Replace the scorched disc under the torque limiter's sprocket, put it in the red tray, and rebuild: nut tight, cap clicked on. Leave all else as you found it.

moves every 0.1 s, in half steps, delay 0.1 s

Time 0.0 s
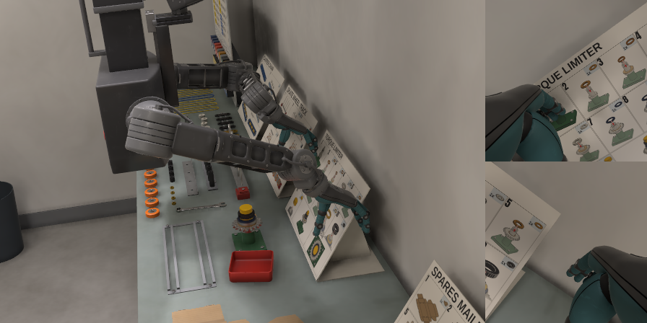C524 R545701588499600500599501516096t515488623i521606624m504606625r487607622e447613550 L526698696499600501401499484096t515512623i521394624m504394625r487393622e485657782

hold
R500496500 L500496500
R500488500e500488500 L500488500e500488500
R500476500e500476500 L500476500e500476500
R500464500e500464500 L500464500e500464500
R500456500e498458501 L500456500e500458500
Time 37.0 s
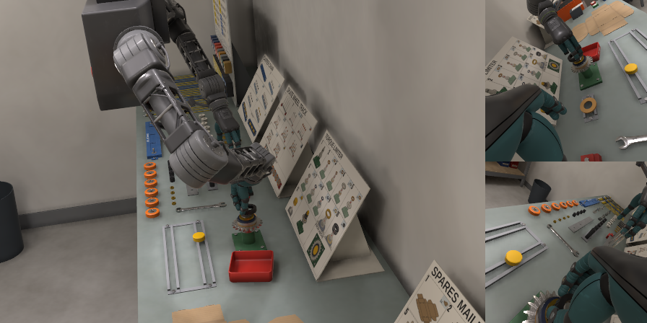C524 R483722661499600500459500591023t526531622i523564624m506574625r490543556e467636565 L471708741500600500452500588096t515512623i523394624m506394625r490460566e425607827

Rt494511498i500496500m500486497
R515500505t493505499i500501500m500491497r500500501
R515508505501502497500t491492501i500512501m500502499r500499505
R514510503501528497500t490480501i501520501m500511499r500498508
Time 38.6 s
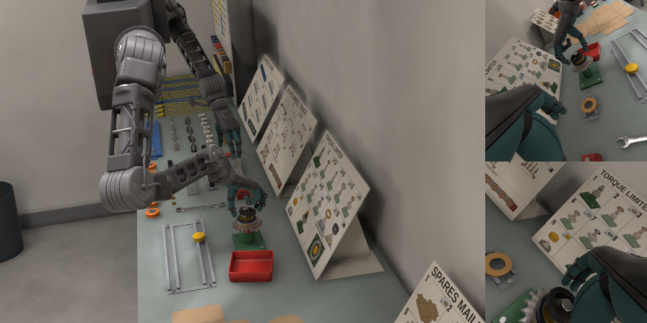C524 R485723662499600501590500544062t515508624i523585625m506585625r490540566e420656573 L471708741500600500452500588096t515512623i523394624m506394625r490460566e425607827

R497500499497582499500
R496500500498542501500
R499500498498512501500
hold
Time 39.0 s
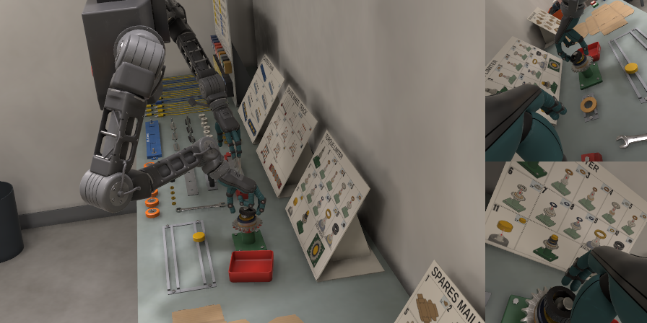C524 R485723662500600501598500482062t515508624i523585625m506585625r490540566e405664593 L471708741500600500452500588096t515512623i523394624m506394625r490460566e425607827

hold
R501500502500500500500
hold
hold
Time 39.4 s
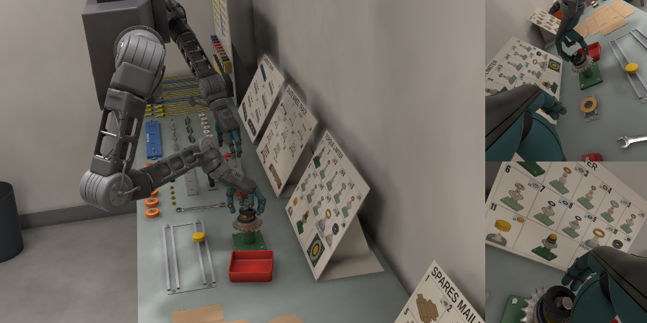C524 R485723661500600500598500481062t515508624i523585625m506585625r490540566e405664593 L471708741500600500452500588096t515512623i523394624m506394625r490460566e425607827

hold
R504502502494500509500t500498500i500502500m500502500
R507502503487500517500
R509502506486500523500
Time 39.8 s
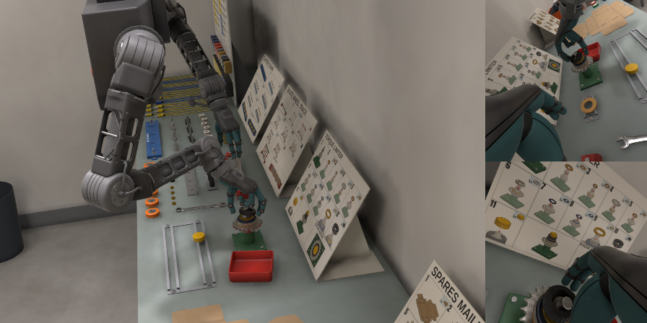C524 R485723661496600497598503481064t515507624i524586625m506586625r490540566e406665594 L471708741500600500452500588096t515512623i523394624m506394625r490460566e425607827

R508502505486500523500e533524534
R508502505486500523500
R508500505487500520500
R503500505492500514500
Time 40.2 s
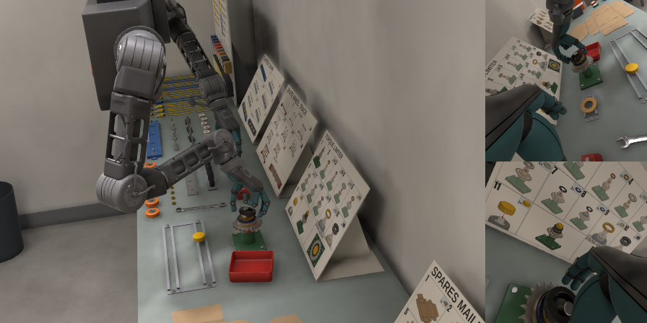C524 R486723662480597487596517480066t515506624i524587625m506587625r490540566e412670602 L471708741500600500452500588096t515512623i523394624m506394625r490460566e425607827

R501500502
hold
hold
hold
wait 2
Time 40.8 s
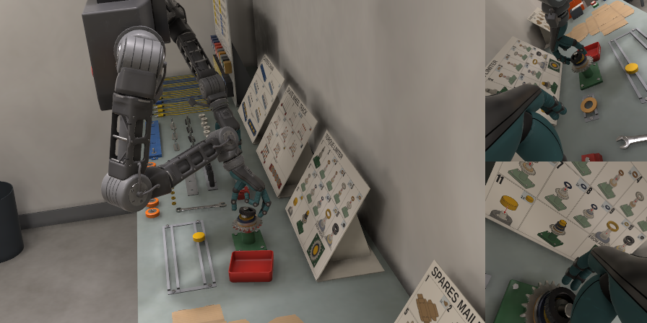C524 R486723662476596485596521479066t515506624i524587625m506587625r490540566e414671605 L471708741500600500452500588096t515512623i523394624m506394625r490460566e425607827

R497500499
hold
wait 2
Rt500507500i500494500m500494500
Rt500513500i500488500m500488500
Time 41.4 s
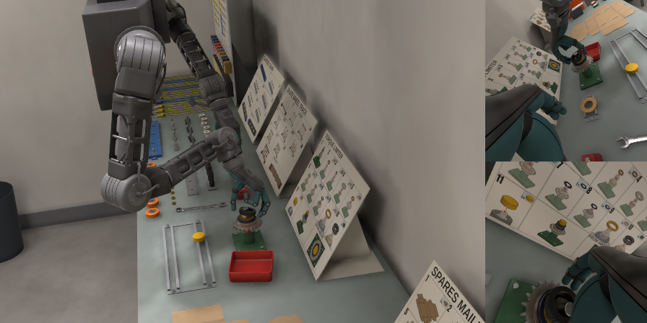C524 R486723662476596485596521480065t515506624i524587625m506587625r490540566e414671605 L471708741500600500452500588096t515512623i523394624m506394625r490460566e425607827

R502502499t500513500i500488500m500488500
Rt500511500i500489500m500489500
Rt501505499i500498499m500498499
Rt502521496i499492498m500493497r500500497
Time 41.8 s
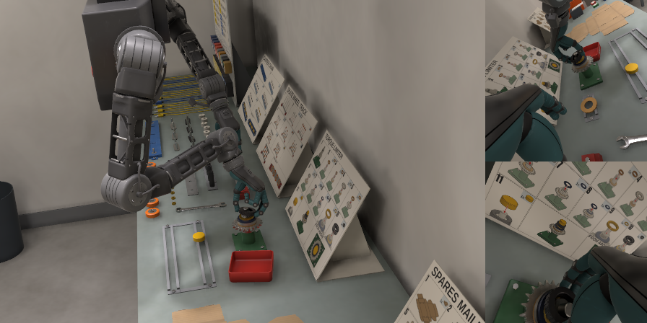C524 R486724662476596485596521479045t514516625i524575626m506575626r490540566e414671605 L471708741500600500452500588096t515512623i523394624m506394625r490460566e425607827

Rt504535490i498485497m499486495
Rt504537488i498483496m499484494r500500497
Rt504539487i498479495m500481494r500500497
R499496498503500493500i498478495m500481494
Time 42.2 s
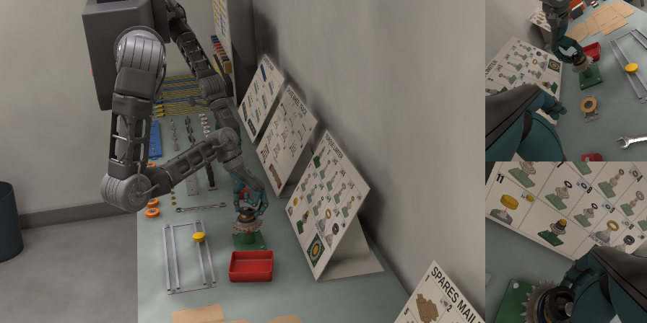C524 R486724662476596485596521480042t515519624i523576625m505575625r490540563e414671605 L471708741500600500452500588096t515512623i523394624m506394625r490460566e425607827

R499492498508500486500r500500497
R496490498511500484500i498479495r500501497
R496490498511500484500
R495490496511500484500r500501497
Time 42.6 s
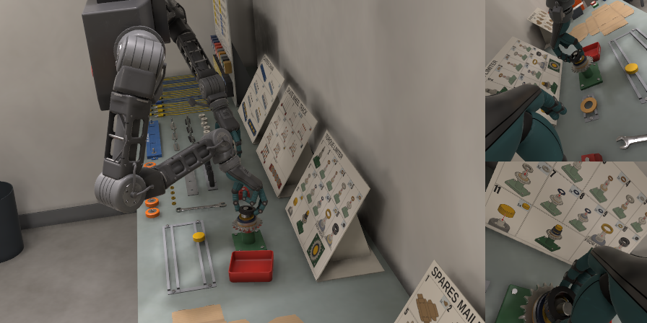C524 R486722662483598490597514480042t515518624i524575625m506575625r490541559e411669601 L471708741500600500452500588096t515512623i523394624m506394625r490460566e425607827

R496490498510500482500
R498490497510500482500
R496490498511500484500r500501499
R495486496
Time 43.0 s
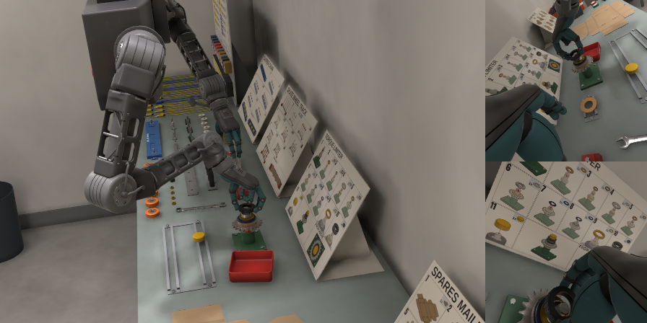C524 R486721662495600497598504481042t515518624i524575625m506575625r490542556e407666596 L471708741500600500452500588096t515512623i523394624m506394625r490460566e425607827

R495480496502500496500
R499476498
R499480498
R500486500
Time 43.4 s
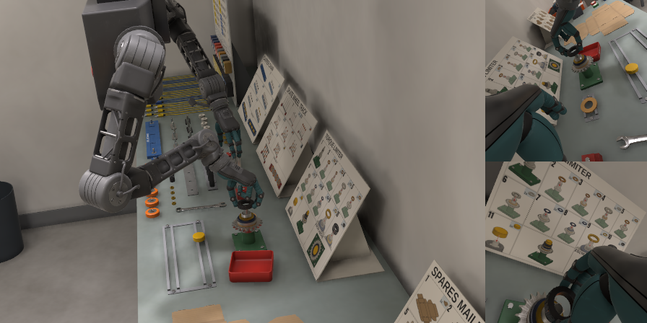C524 R485716661500600500598500481042t515518624i524575625m506575625r490543556e405664593 L471708741500600500452500588096t515512623i523394624m506394625r490460566e425607827

hold
hold
hold
R502492499500478500500e521490466 L503500482
R502486499500456500500e538478432 L506502461500498500500
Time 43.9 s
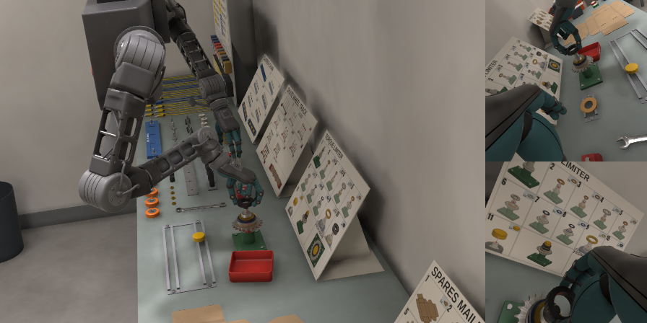C524 R485715661500600500598500481042t515518624i524575625m506575625r490543556e405664593 L471708741500600500452500588096t515512623i523394624m506394625r490460566e425607827

R499482494500440500500e550464410 L513502433
R487486494500434500500 L515502418500496500500e563548473
R469496488500436500500 L517502405
R450508479500440500500 L518502400500496500500
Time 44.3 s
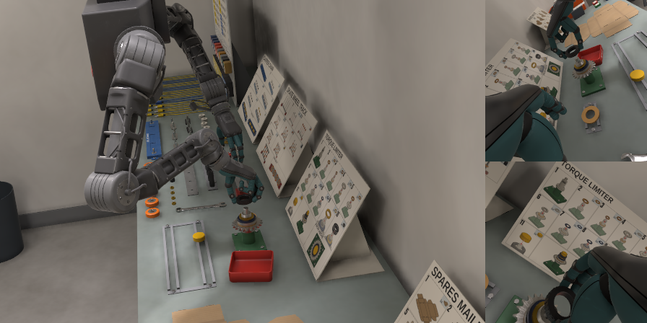C524 R484712661500600500598500519042t515518624i524575625m506575625r490543556e414657577 L473708730500600500450500587096t515512623i523394624m506394625r490460566e434614824

R423522470501440502500 L517504398500496500500
R404534463501436502500 L517504398500496500500
R397542458500436500500t503539486r500501500 L517504398499496498500e566558431
R400548461500438500500 L518502400
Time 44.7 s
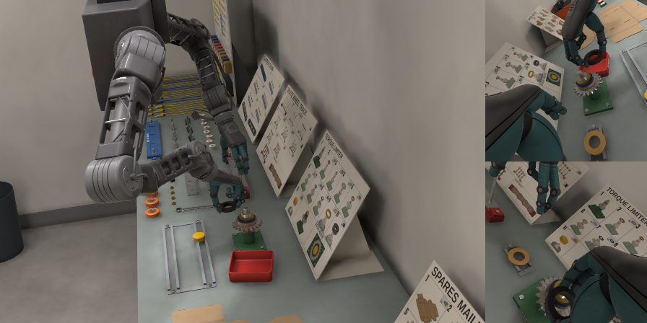C524 R469716655500600500580500559042t515518624i524575625m506575625r490543556e420640559 L477709709499600500448500585096t515512623i523394624m506394625r490460566e448628813

R420562470501450502500 L516502401500496500500
R444574478501466502500 L518502400
R470586490500482500500 L516504401500496500500
R489588497 L516504401e541536411
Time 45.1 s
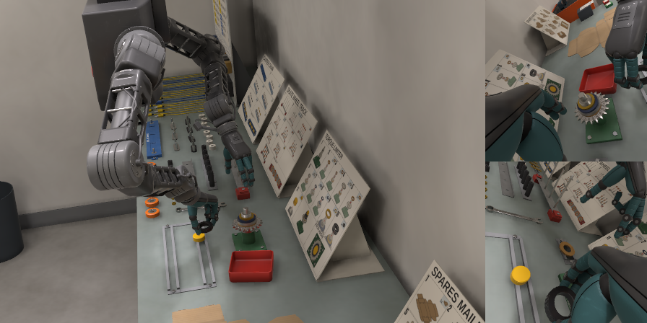C524 R454726649500600500556500583042t514519624i524575625m506575625r490543556e424631553 L480710690499600500446500584096t515512623i523394624m506394625r490460566e460638796

R500576500 L515504406499498498500e537530411
R502558499 L516502412499496498500e529524418
R500540500 L512502432
R500526500 L507500454
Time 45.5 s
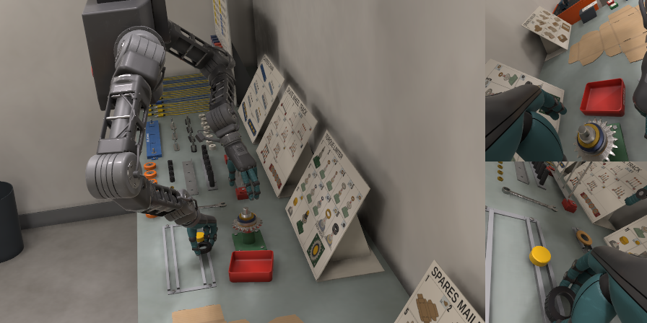C524 R451745648500600500552500586042t514519624i524575625m506575625r490543556e421640559 L484711668500600500444500583096t515512623i523394624m506394625r490460566e468645778

L505500478
hold
R500506500498500501500
hold
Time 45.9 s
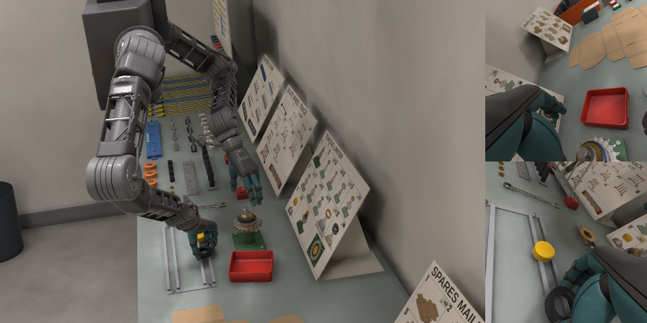C524 R451747648500600501552499586042t514518624i524575625m506575625r490543556e420641560 L485711661500600500443500583096t515512623i523394624m506394625r490460566e470647772

hold
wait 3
L499500503
hold
hold
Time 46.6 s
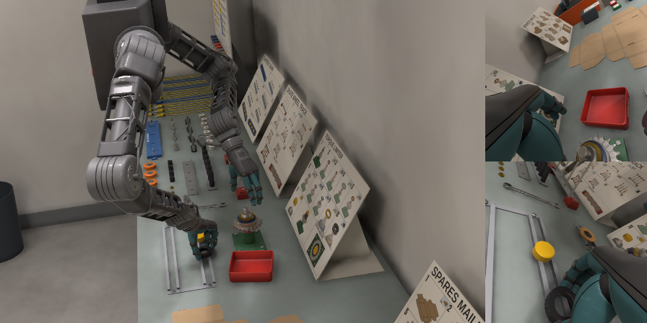C524 R451747648500600501552499586042t514518624i524575625m506575625r490543556e421641560 L485711662500600500444500583096t515512623i523394624m506394625r490460566e469647772

hold
Rt502521496i499490499m500491498 L500514500
R499504498t500499500i500499500m500499500 L500532500
R499492498t500498500i500502500m500502500 L497548499
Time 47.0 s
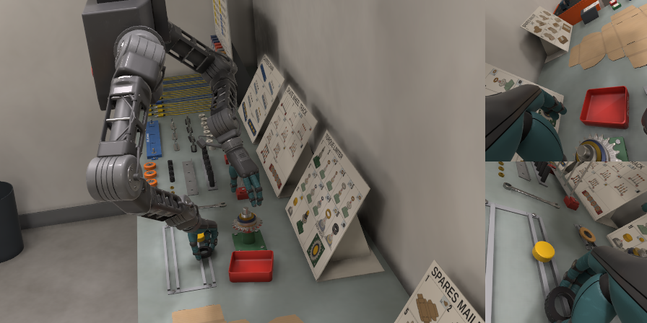C524 R451747648500600501552499586043t514517624i524575625m506575625r490543556e421641560 L485713662500600500443500582096t515512623i523394624m506394625r490460566e469647772

R499474498t500497500i500504500m500504500 L497556499
R500454500t501491499i500511500m500511500r500499502 L496560498
R500444500t501489500i500512500m500511500r500499505 L498558497e489516486
R500450500t501493500i500506500m500507500r500499505 L498552497
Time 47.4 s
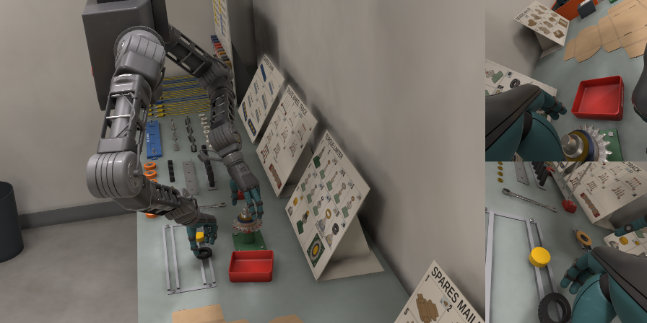C524 R451741648500600500552500586058t514510624i524583625m506583625r490543557e421639558 L484724661500600500444500583096t515512623i523394624m506394625r490460566e466651770

R500462500t500499500m500502500r500499505 L499542498
R500480500r500499505 L500532500
Rr500498504 L501522502
Rt500501500r500499503 L500512500
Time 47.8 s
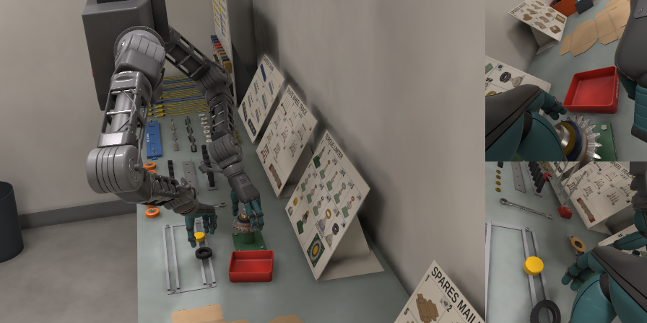C524 R451734648500600500552500586065t515507624i524586625m506587625r490541564e423634555 L484732661500600500443500582096t515512623i523394624m506394625r490460566e464654768

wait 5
L502500499
hold
hold
hold
Lt500495501i500508501m500506500
Lt500488501i500515501m500512500
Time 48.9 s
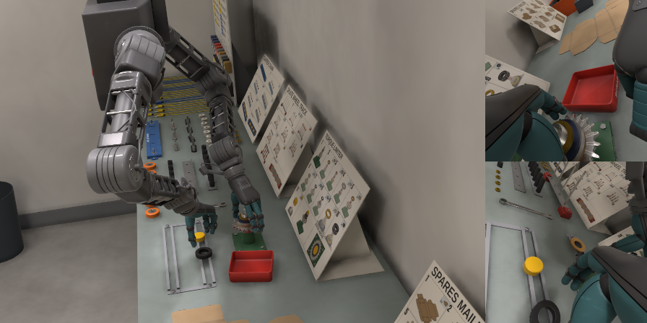C524 R451734648500600500552500586065t515507624i524586625m506587625r490540566e423634555 L484733661500600500443500582096t515512623i523394624m506394625r490460566e463654767

Lt500487501i501514501m500512500
Lt500489500i501499500m500511500
Lt500483502i499507501m500505500r500500498
Lt501465501i498518502m500514500r500500497
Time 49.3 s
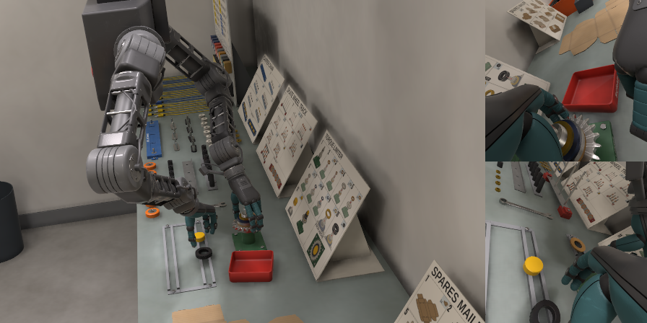C524 R451734648500600500552500586065t515507624i524586625m506587625r490540566e423634555 L484733661500600500443500582085t515503624i524404625m506404625r490460566e463654767

Lt502450495i498527500m500523498r500500497
Lr500500497
Lt503450493i498527499m500525497r500500497
Lr500500497
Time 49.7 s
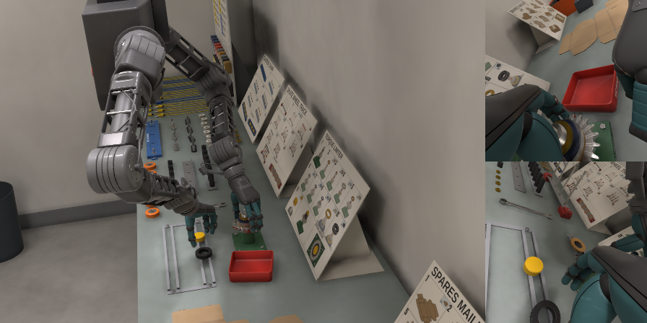C524 R451734648500600500552500586065t515507624i524586625m506587625r490540566e423634555 L484733661500600500443500582082t515501625i524405626m506404625r490460563e463654767

Lm500524497r500500497
Rt500497500i500503500m500503500
L502494499r500499497
L501484497
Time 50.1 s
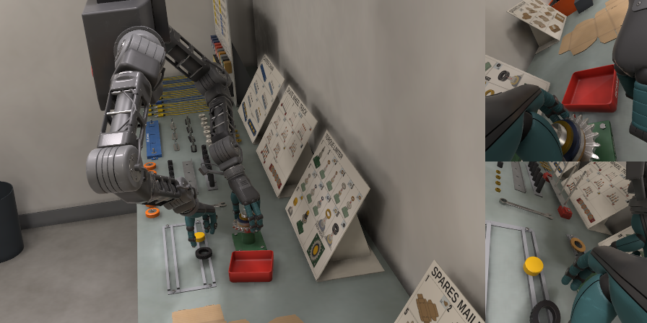C524 R451734648500600500552500586065t515507624i524586625m506587625r490540566e423634555 L484733661500600500443500582082t516501625i524405626m506404625r490460559e463654767

L501472497
L501462497r500499499
L500450500
L500438500
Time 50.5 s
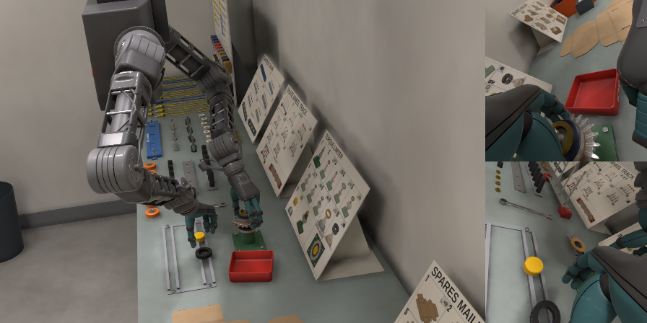C524 R451734648500600500552500586070t515504624i524589625m506590625r490540566e423634555 L484729661500600500443500582082t516501625i524405626m506404625r490458557e464653768

L500432500r500499499e522474512
R500500500 L500432500e522474510
L500436507e517476516
L495440519e511476526
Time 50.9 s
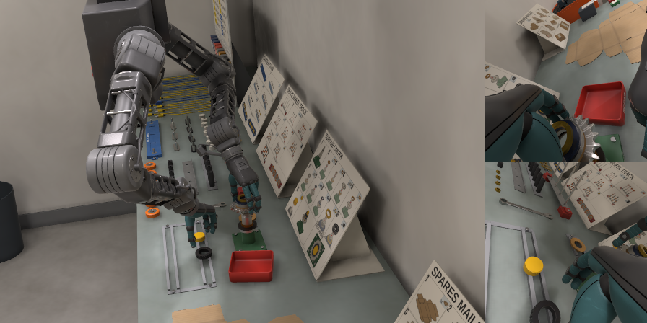C524 R451734648500600500552500586070t515504624i524589625m506590625r490540566e423634555 L484718661500600500444500583082t516501625i524405626m505404625r490457556e468649771

L492456545e499476548
L487472569e486476568
L482486593e470472589
R501496502 L478490605e460466598
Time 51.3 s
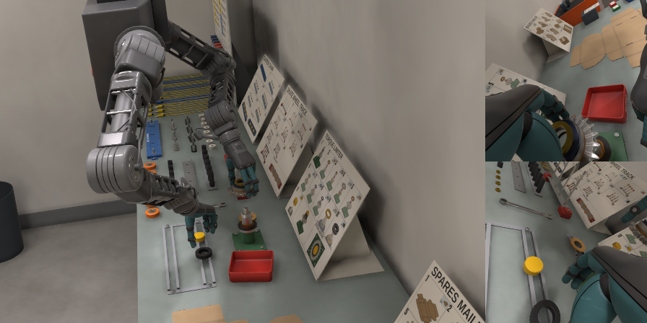C524 R451734648500600500552500586070t515504624i524589625m506590625r490540566e423634555 L482707669500600500443500582082t516501625i524405626m505404625r490457556e468644780

R507482503500502500500 L480494611e449460600
R516464507500506500500 L480494611e442454597
R524444509500512500500 L479494610e435448592
R533430512500518500500e517480489 L477494611e429442586
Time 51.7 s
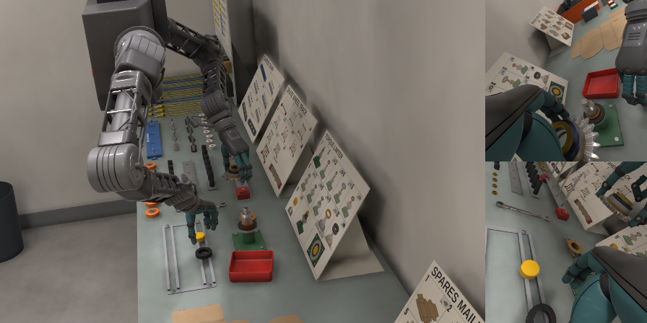C524 R452731649500600500553500585070t515504624i524589625m506590625r490540566e424632554 L478706692500600500443501582082t516501625i524405626m505404625r490457556e457636801

R547428518500526500500 L478494612
R562438525500534500500 L480494611
R572460533500544500500 L479494610
R580480535500550500500 L478494605
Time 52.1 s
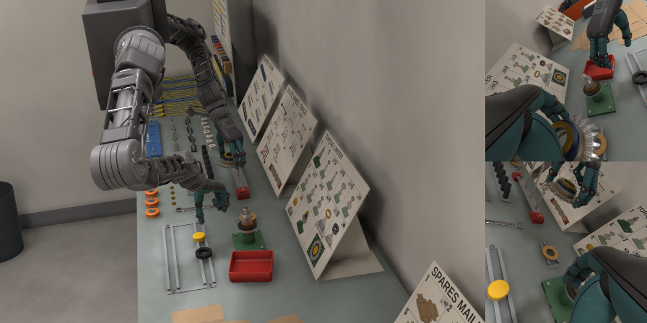C524 R462717652499600500567500574070t515504624i524589625m506590625r490540566e426631553 L474705715500600499443501582082t516501625i524405626m505404625r490457556e441624818

R583496536500552500500 L482494593
R581500532499550498500 L487494574
R565502525499542498500 L490496553
R547502518499530498500 L493496537
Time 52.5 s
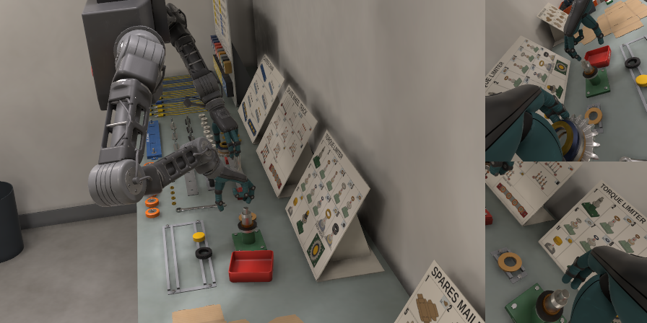C524 R478715659499600500589501545070t515504624i524589625m506590625r490540566e420649566 L470704734500600499443501582082t516501625i524405626m505404625r490457556e424612826

R524502509 L495498519
R508500502500504500500 L500498507
Lt502451493i497527499m501524497
hold
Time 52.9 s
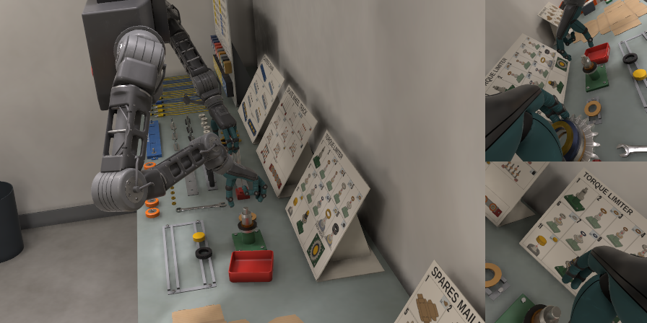C524 R485715662500600500594500533070t515504624i524589625m506590625r490540566e418656574 L469704739500600499443501582082t516501625i524405626m505404625r490457556e420608827

R501502502
R500516500
R500534500
R500556500
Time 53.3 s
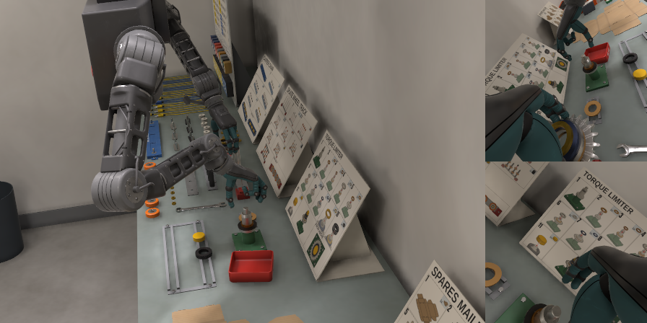C524 R485716661499600500594501533070t515504624i524589625m506590625r490540566e418656574 L469704739500600499443500582082t515501625i524405625m506404625r490457556e420608827

R500568500e498510513
R502564499e500510512
R502552499e498510513
R500538500e497508511
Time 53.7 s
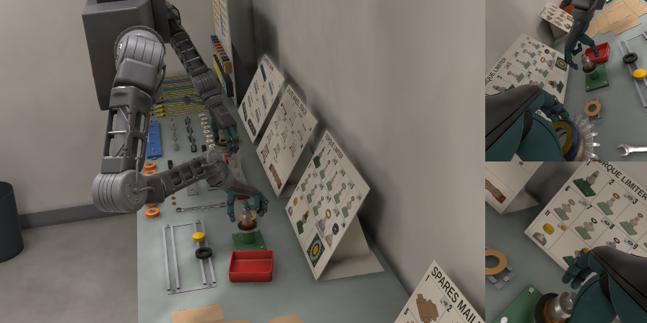C524 R485728661499600500594501533070t515504624i524589625m506590625r490540566e418658576 L469704739500600499443500582082t515501625i524405625m506404625r490457556e420608827

R500526500e498506508
R500514500e500502504
Re501500502
hold
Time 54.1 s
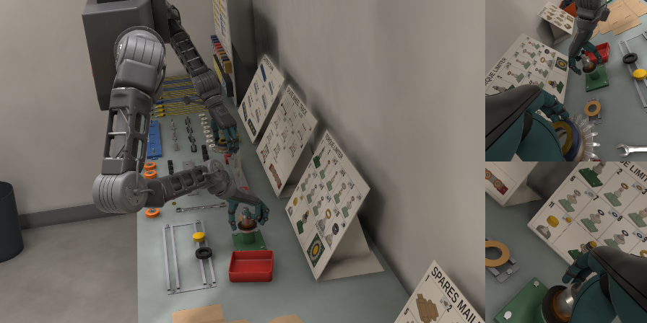C524 R485734661499600500594501533070t515504624i524589625m506590625r490540566e417659578 L469704739500600499443500582082t515501625i524405625m506404625r490457556e420608827

hold
Rt500513500i500487500m500488500
hold
Rt500512500i500488500m500488500
Rt501501500i499500500m500501500
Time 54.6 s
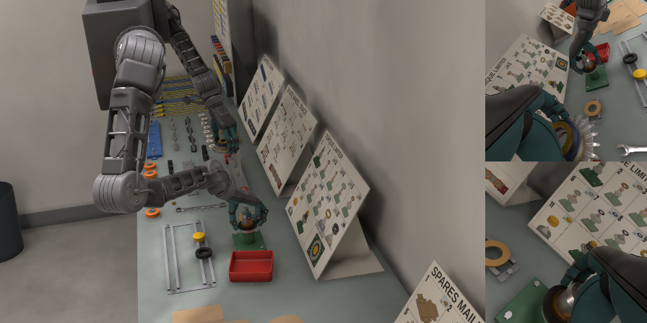C524 R485735661499600500594501533053t515512624i524580625m506581625r490540566e417659578 L469704739500600499443500582082t515501625i524405625m506404625r490457556e420608827

Rt501508499i499498499m500499499r500500498
Rt501515498i499496499m500497498r500500497
R502496499t501515498i499493499m500494498
R503488501t501516498i499490499m500492498r500500497
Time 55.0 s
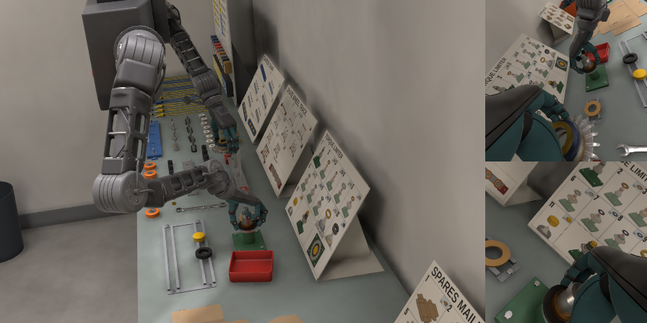C524 R485735661499600500594501533053t515513624i524580625m506581625r490540565e417659578 L469704739500600499443500582082t515501625i524405625m506404625r490457556e420608827

R503476501m500492499r500500497
R503466501
R502454499t500517498r500500497
R502444499
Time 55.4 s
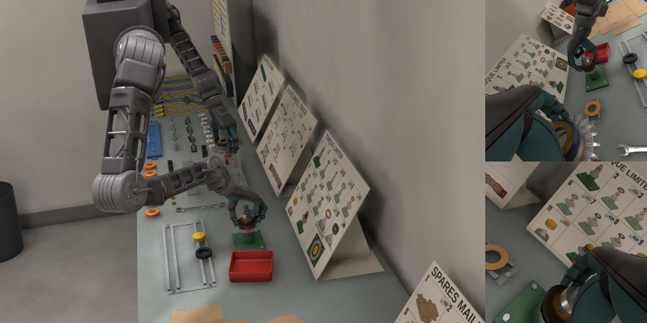C524 R485730661499600500594501533051t515513624i524579625m506580625r490541561e417658577 L469704739500600499443500582082t515501625i524405625m506404625r490457556e420608827

R502436499499502498500
R501436494499504498500r500501498
R500444481500516500500e492488486
R500458462501534502500
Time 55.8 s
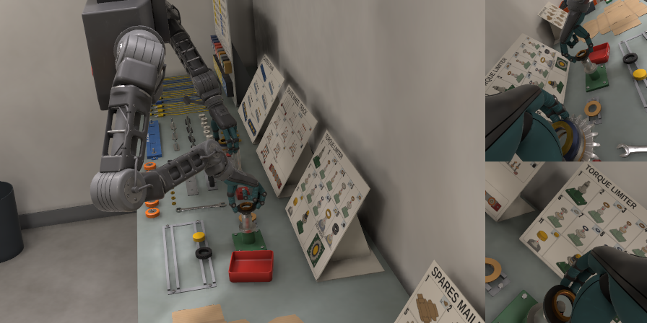C524 R485720661500600500595500532051t514514624i524579625m506580625r490541559e417656574 L469704739500600499443501582082t515501625i524405625m506404625r490457556e420608827

R504476441500550500500r500501499
R502494428500560500500
R503506421500566500500
R503510418500570500500
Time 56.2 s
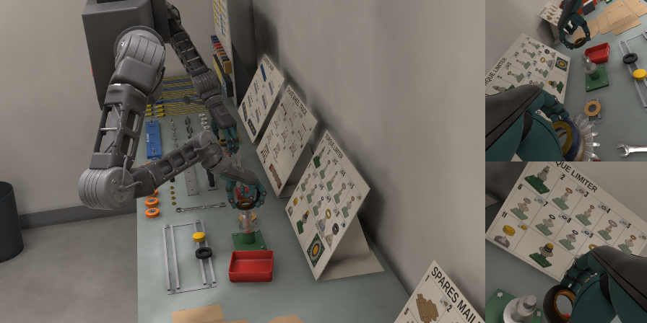C524 R485712650500600501600500500051t514514624i524579625m506580625r490542557e409654574 L469704739500600499443500582082t515501625i524405625m506404625r490457556e420608827

R505512417499570498500e453504534
R505516417499570498500e462508538
R504532427498560501500e472514538
R502558447498546501500e484518538
